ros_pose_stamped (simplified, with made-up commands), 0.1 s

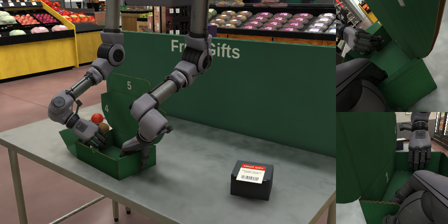R 184 -157 843, -64 9 -76, 8 100 5, 0, tips 16 38 124, 21 50 125, 5 53 125, -11 55 122, -28 45 108. L 222 88 824, -2 -3 -100, 4 100 -3, 22, tips 15 -32 123, 22 -68 125, 5 -69 125, -13 -69 121, -33 -69 109. Base. Camera 1047 1014 1423, -69 -65 -31, -68 73 -2
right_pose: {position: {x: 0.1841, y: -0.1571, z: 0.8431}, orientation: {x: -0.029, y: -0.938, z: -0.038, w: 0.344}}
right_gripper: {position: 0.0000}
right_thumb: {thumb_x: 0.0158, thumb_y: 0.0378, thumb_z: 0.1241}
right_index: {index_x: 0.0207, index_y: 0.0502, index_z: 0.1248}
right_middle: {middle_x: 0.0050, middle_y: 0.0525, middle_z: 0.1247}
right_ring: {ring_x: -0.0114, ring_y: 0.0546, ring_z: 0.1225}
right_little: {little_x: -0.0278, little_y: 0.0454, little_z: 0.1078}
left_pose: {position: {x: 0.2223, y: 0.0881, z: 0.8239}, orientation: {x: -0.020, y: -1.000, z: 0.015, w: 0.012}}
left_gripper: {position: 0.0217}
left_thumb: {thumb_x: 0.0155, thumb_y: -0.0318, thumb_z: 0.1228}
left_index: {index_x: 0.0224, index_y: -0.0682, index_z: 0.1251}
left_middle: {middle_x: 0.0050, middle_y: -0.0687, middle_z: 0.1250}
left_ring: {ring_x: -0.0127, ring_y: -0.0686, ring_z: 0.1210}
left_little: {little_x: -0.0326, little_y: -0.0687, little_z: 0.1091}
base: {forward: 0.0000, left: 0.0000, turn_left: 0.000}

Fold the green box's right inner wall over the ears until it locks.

right_pose: {position: {x: 0.1828, y: -0.1575, z: 0.8424}, orientation: {x: -0.029, y: -0.935, z: -0.039, w: 0.351}}
right_thumb: {thumb_x: 0.0175, thumb_y: 0.0582, thumb_z: 0.1158}
right_index: {index_x: 0.0195, index_y: 0.0405, index_z: 0.1205}
right_middle: {middle_x: 0.0050, middle_y: 0.0476, middle_z: 0.1224}
right_ring: {ring_x: -0.0114, ring_y: 0.0502, ring_z: 0.1208}
right_little: {little_x: -0.0288, little_y: 0.0485, little_z: 0.1089}
left_pose: {position: {x: 0.2223, y: 0.0917, z: 0.8189}, orientation: {x: -0.020, y: -1.000, z: 0.003, w: 0.010}}
left_gripper: {position: 0.0067}
left_thumb: {thumb_x: 0.0165, thumb_y: -0.0468, thumb_z: 0.1188}
left_index: {index_x: 0.0214, index_y: -0.0592, index_z: 0.1231}
left_middle: {middle_x: 0.0050, middle_y: -0.0627, middle_z: 0.1240}
left_ring: {ring_x: -0.0128, ring_y: -0.0680, ring_z: 0.1207}
left_little: {little_x: -0.0328, little_y: -0.0677, little_z: 0.1091}
base: {forward: 0.0000, left: 0.0001, turn_left: 0.000}
